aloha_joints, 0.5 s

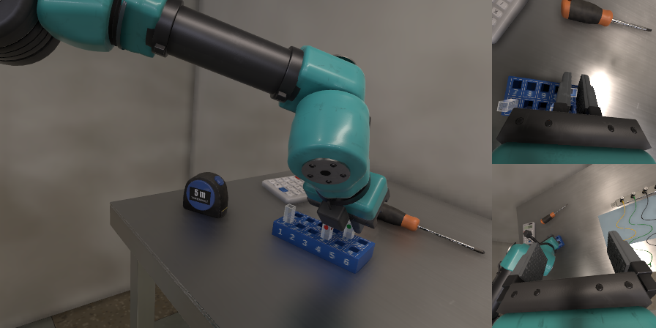R joints 2 14 102 -31 14 -153, 684 -392 345, 78 6 -63, -10 -97 -23, 94. L joints -28 77 39 118 -50 69, 832 -172 56, 69 16 -71, 23 -97 0, 12. Camera 383 -448 284, 61 73 -31, 78 -61 10
[-0.485, 1.341, 0.679, 2.066, -0.866, 1.201, 0.13, 0.034, 0.245, 1.776, -0.544, 0.249, -2.662, 1.00]

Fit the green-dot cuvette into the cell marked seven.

[-0.490, 1.324, 0.675, 2.082, -0.882, 1.178, 0.10, 0.034, 0.245, 1.776, -0.544, 0.249, -2.662, 1.00]
